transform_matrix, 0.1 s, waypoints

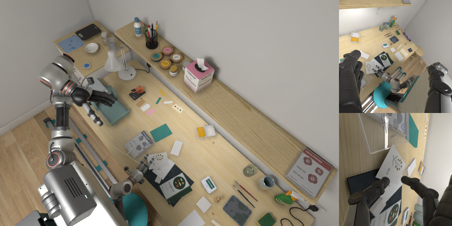R 383 57 820, 80 17 -57, 56 12 82, 21, tips 0 -21 144, 23 103 129, 0 19 146, -23 103 129. L 359 199 1436, 35 -74 -58, -68 -62 39, 126, tips 0 76 145, 23 -74 147, 0 -74 147, -23 -74 147. Camera 284 -279 2139, 33 36 -87, 74 -68 0
right matrix: -0.206 0.562 0.801 0.383 0.979 0.118 0.169 0.057 0.000 0.819 -0.574 0.820; gripper: 0.021; thumb: 0.000 -0.021 0.144; index: 0.023 0.103 0.129; middle: 0.000 0.019 0.146; ring: -0.023 0.103 0.129
left matrix: 0.650 -0.676 0.346 0.359 -0.254 -0.623 -0.740 0.199 0.716 0.393 -0.577 1.436; gripper: 0.126; thumb: 0.000 0.076 0.145; index: 0.023 -0.074 0.147; middle: 0.000 -0.074 0.147; ring: -0.023 -0.074 0.147

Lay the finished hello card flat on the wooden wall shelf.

right matrix: -0.203 0.564 0.800 0.392 0.979 0.115 0.167 0.089 0.002 0.818 -0.576 0.793
left matrix: 0.650 -0.677 0.346 0.359 -0.254 -0.622 -0.740 0.199 0.716 0.393 -0.577 1.436
